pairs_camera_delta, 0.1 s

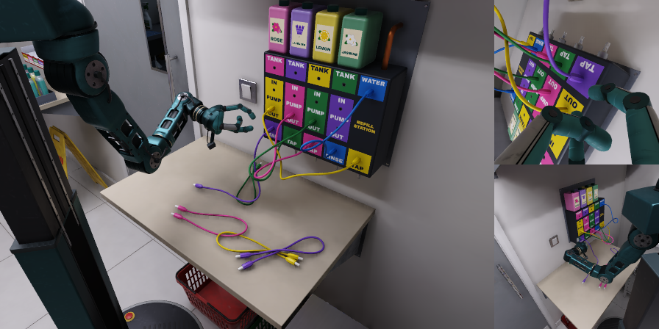R 10 -136 1173, 99 14 7, 4 -63 77, 37, tips 0 29 106, 23 13 152, -22 13 152. Base. Camera 1713, -2 -83 -56

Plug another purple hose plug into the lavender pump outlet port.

position x=-53 y=+24 z=+14 rotation rx=-3.9 ry=-14.2 rz=+4.5 grip=+1 thumb thumb_x=+0 thumb_y=+0 thumb_z=-1 index index_x=+1 index_y=+0 index_z=-1 middle middle_x=-1 middle_y=+0 middle_z=+0 | base forward=+0 left=+0 turn_left=+0.0
